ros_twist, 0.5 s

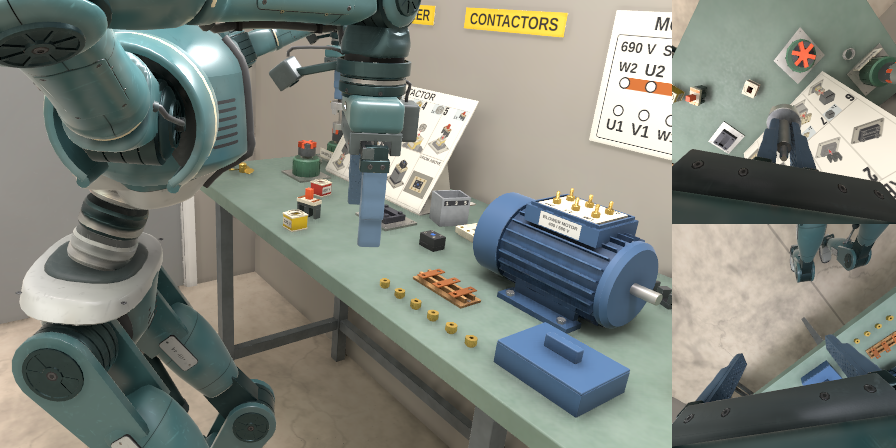R 301 -311 1066, 0 0 -100, 0 100 0, 110. L 341 646 1044, 0 -1 -100, 52 85 -1, 15. Base. Camera 232 -865 1264, 7 93 -36, 100 -6 5

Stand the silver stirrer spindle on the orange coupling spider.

right_twist: {linear: {x: 0.000, y: 0.000, z: 0.000}, angular: {x: 0.00, y: 0.00, z: 0.00}}
right_gripper: {position: 0.110}
left_twist: {linear: {x: -0.143, y: 0.132, z: -0.125}, angular: {x: 0.00, y: 0.00, z: -0.37}}
left_gripper: {position: 0.012}
cmd_vel: {linear: {x: 0.000, y: 0.000}, angular: {z: 0.000}}
